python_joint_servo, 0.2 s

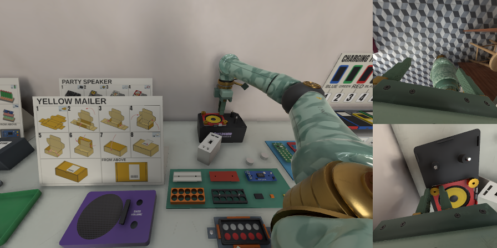R joints 115 74 -93 66 131 -120 167, 502 -600 934, 1 0 -100, -72 69 0, 21. L joints 64 137 -55 135 140 -87 64, 239 479 957, 1 0 -100, 57 -82 1, 110. Torso joints 208. Base. Head -44 34. Camera 189 -61 1260, 60 -58 -56, -69 -72 0
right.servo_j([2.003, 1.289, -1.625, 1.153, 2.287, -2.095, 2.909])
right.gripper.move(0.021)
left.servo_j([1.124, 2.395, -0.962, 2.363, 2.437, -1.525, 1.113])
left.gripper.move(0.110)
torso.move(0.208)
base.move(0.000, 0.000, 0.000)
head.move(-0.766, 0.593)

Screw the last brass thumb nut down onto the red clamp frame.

right.servo_j([1.995, 1.289, -1.615, 1.152, 2.285, -2.099, 2.843])
right.gripper.move(0.036)
